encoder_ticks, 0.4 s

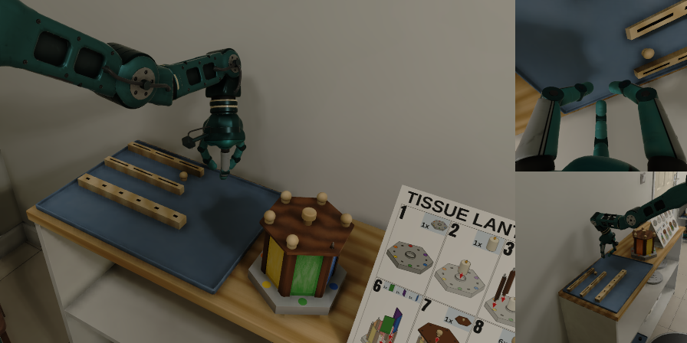R joints 33 49 37 -23 -107 -46, 499 -308 91, 16 1 -99, 97 18 16, 29, tips 0 -23 152, 20 11 153, -19 11 153. Torso joints 725. Base. Camera -337 -365 668, 82 -3 -57, 2 -100 8
2428,2608,2466,1789,826,1520,29,0,-23,152,20,11,153,-19,11,153,725,0,0,2048

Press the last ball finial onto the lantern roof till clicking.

2322,2528,2588,1659,980,1126,28,0,-22,152,20,11,153,-19,11,153,725,0,0,2048
